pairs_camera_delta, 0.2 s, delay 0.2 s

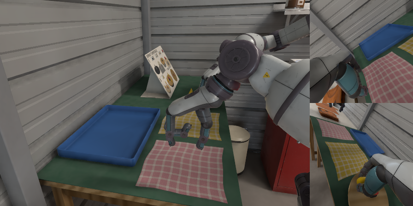R 294 -44 1093, 3 92 39, -93 17 -33, 19, tips 22 39 153, 30 80 155, 5 77 154. L 84 105 568, 3 92 38, 97 7 -23, 35, tips 22 -20 153, 21 -96 155, 9 -55 93. Base. Camera 1290, -3 -92 -38

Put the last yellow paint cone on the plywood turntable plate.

R: position x=+0 y=+12 z=+4 rotation rx=-0.1 ry=+0.0 rz=+0.0 grip=-15 thumb thumb_x=+0 thumb_y=+8 thumb_z=-2 index index_x=+0 index_y=-6 index_z=-2 middle middle_x=+0 middle_y=-2 middle_z=-1 | L: position x=+0 y=+0 z=+0 grip=+1 thumb thumb_x=+0 thumb_y=+0 thumb_z=+0 index index_x=+0 index_y=+0 index_z=-1 middle middle_x=+0 middle_y=+0 middle_z=+0 | base forward=+0 left=+0 turn_left=+0.0
